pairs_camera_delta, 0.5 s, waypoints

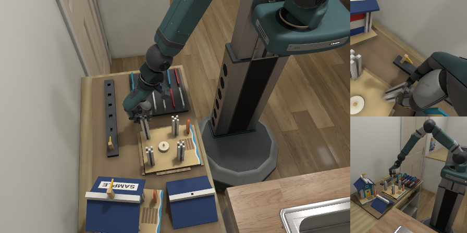R -105 10 890, 22 63 74, -96 26 7, 7, tips 16 30 125, 15 62 126, 7 43 67. Base. Camera 1741, 1 -56 -83

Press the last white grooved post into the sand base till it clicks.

position x=+7 y=+12 z=-5 rotation rx=+0.1 ry=-0.8 rz=-1.2 grip=-7 thumb thumb_x=+0 thumb_y=+5 thumb_z=-1 index index_x=+1 index_y=-4 index_z=-2 middle middle_x=+0 middle_y=+0 middle_z=+0 | base forward=+0 left=+0 turn_left=+0.0
